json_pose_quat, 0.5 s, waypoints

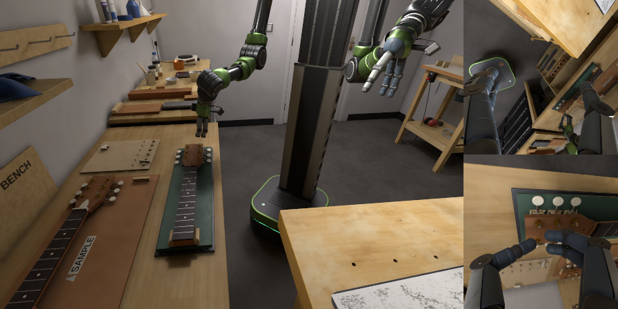R 593 -240 97, 29 -5 -96, 64 76 16, 12, tips 0 -15 130, 12 14 130, -12 15 131. L 441 324 348, 27 -9 -96, 91 -31 29, 126, tips 0 75 145, 12 -74 147, -12 -74 147. Base. Camera 1182 360 557, -67 -49 -56, -58 81 -2
{"right": {"position": [0.593, -0.240, 0.097], "rotation": [0.147, 0.348, 0.926, 0.029], "gripper": 0.012, "thumb": [0.000, -0.015, 0.130], "index": [0.012, 0.014, 0.130], "middle": [-0.012, 0.015, 0.131]}, "left": {"position": [0.441, 0.324, 0.348], "rotation": [0.120, 0.803, 0.577, 0.084], "gripper": 0.126, "thumb": [0.000, 0.075, 0.145], "index": [0.012, -0.074, 0.147], "middle": [-0.012, -0.074, 0.147]}, "base": [0.000, 0.000, 0.000]}

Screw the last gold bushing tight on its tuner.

{"right": {"position": [0.594, -0.243, 0.094], "rotation": [-0.040, -0.189, 0.981, 0.005], "thumb": [0.000, -0.014, 0.129], "index": [0.012, 0.013, 0.130]}}
